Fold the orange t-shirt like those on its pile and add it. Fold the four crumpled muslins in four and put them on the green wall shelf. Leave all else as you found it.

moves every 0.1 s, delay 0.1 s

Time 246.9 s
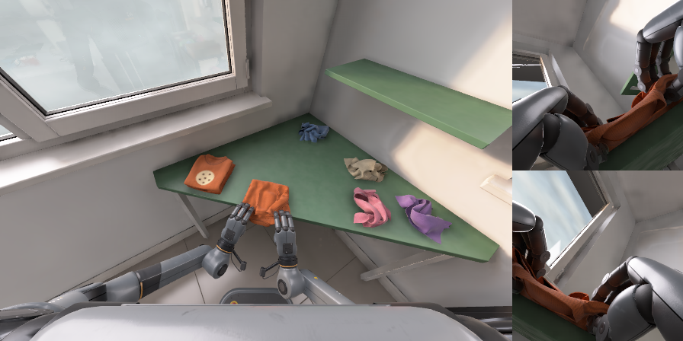C551 R522656318491520598499402520004t518539621i525559623m506559623r487557621e586621223 L495657325542521588485598484002t518460620i525442623m506441623r487443621e412616246 E500550

R500501500499500500500 L500500500m500507498
R500501500499500500500t502519492i499486495m500493498r500498500 L500500500499500500500i499514495m500507498r500503499
Rt502520492i499485495m500492498r500498500 Lt502481492
Li499514495m500507497
Lt502480492i499515495m500508497r500502500
Rt502522491i499484494m500492497r500498500 Li499515494
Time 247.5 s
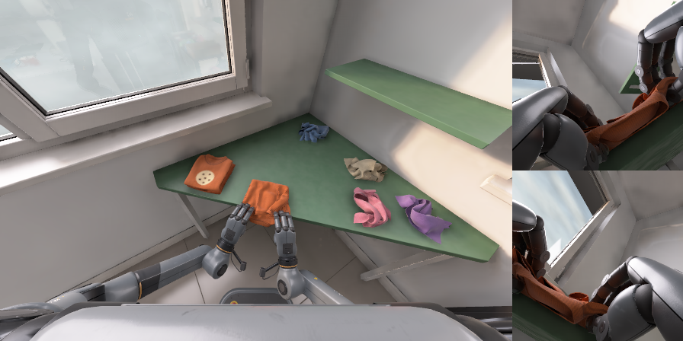C551 R522656318491521597499402521004t518538622i524558624m506558624r487553621e586621222 L495657325542522588485597483001t517461621i524443624m506443624r487446621e411616246 E500550

Rm500491497 Lt503479491r500502500
Lt503478491i499516494m500509497r500503499
Rt503523490i499483493m500491496r500498500
Rt503524490m500491496
Lt503477490i499517493m500509496r500503500
hold
R500498501498500500500 L500499501498500501500m500510496
R500495501496500501500 L500496502496500502500
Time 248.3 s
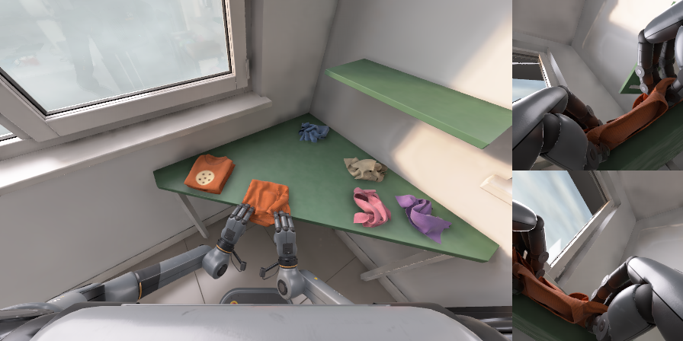C551 R522656319491522597499403523003t518538622i524558624m506557625r487551621e586621222 L495657325542523588484597482001t518461622i524443625m506444625r487448622e411616246 E500550

R501491502493500502500 L501491504494500502500t503476490
R502488504491500502500 L502486506491500502500t503476489
R502483506489500503500 L502481508489500503500i499517493
R502479507488500504500 L502478510487500504500t503475489i499518493r500501499
R503476509487500504500e505492483 L502474512487500504500
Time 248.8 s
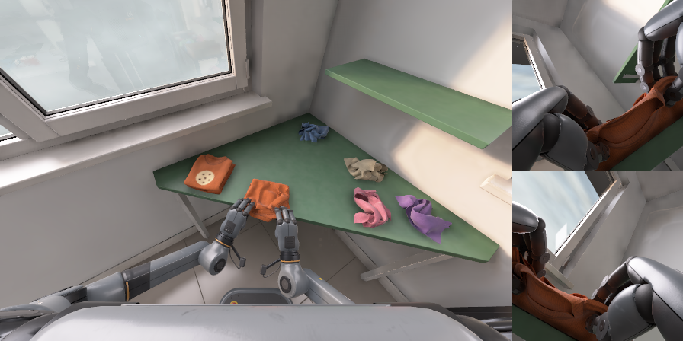C551 R523649321490539591504408540003t518537622i524557624m506557625r487551621e591617216 L496649328540541582479591465001t518461622i524443625m506444625r487450621e403611243 E500550

R503473512487499504500i499483493m500491496e500494483 L503472514487500503500r500501500
R503470516488500504500t503525489r500499500 L504470517487499503500m500510496
R504468519488500503500m500491496 L503468518487499504500r500501500e506507484
R503469518489500503500 L502469517489500504500i499518492m500510495e513512481
R502472515490500503500 L501470514491500503500t503473488r500501500e516513485
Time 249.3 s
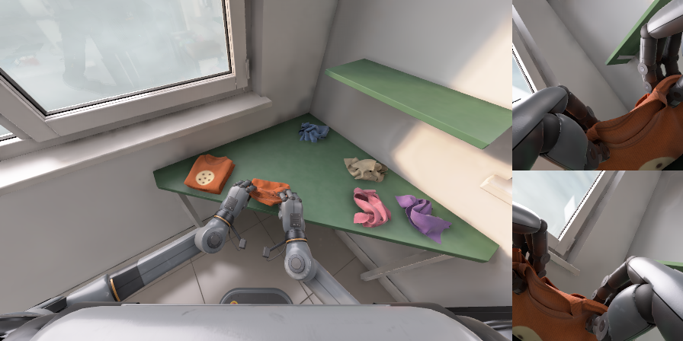C551 R524634329486559580509421560003t517537623i524556624m506556625r487550621e586617208 L497634336537562569473578444001t517462623i524444625m506445625r487451621e404612237 E500550

R501472513491501502500m500491496 L500470513492500502500e508505501
R500470512491501502500 L497470513492500502500e490490524
R496468513491500503500e469510506 L493470513491499503500e476476538
R489468513491500502500m500491496e486512524 L488470512491499503500e472467539
R484470512491500501500e495513536 L484470512491499503500
